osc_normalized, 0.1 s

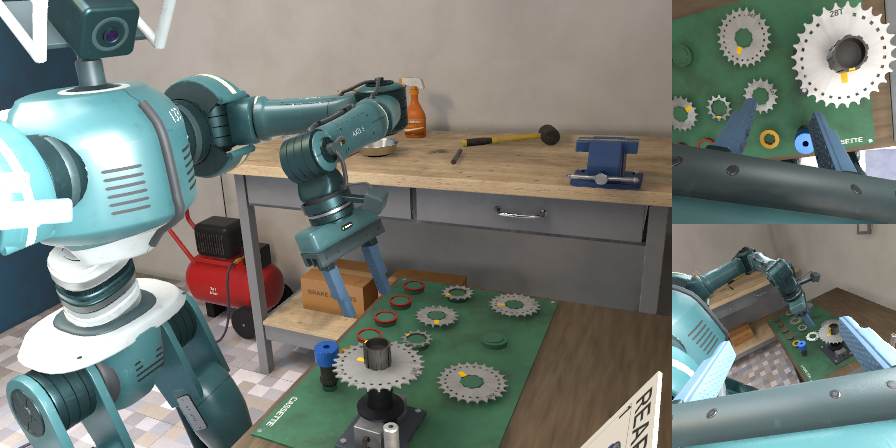R 266 -289 389, 32 93 -19, 94 -34 -6, 110. L 439 41 157, 32 4 -95, -39 -90 -17, 56. Base. Camera 792 -633 536, -47 82 -33, 88 48 -7

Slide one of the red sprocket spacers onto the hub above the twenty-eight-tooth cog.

[0.000, 0.000, 0.000, 0.000, 0.000, 0.000, -1.00, -0.061, 0.116, -0.066, -0.074, -0.068, -0.080, 0.02, 0.000, 0.000, 0.000]
